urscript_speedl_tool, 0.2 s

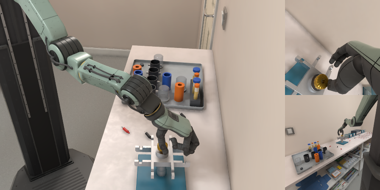R 105 733 719, -1 100 -9, 100 1 0, 47, tips 12 28 147, 31 95 150, 9 95 150, -13 49 79. Base. Camera 883, 0 58 81, 100 0 0

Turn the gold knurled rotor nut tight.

speedl(in_tool([0.068, -0.042, -0.007, 0.00, 0.03, -0.07]), a=5)
rq_move(120)
set_thumb([0.007, -0.027, -0.001])
set_index([0.000, 0.000, 0.000])
set_middle([0.000, 0.000, 0.000])
set_ring([0.000, 0.000, 0.000])
set_base([-0.001, 0.000, -0.01])
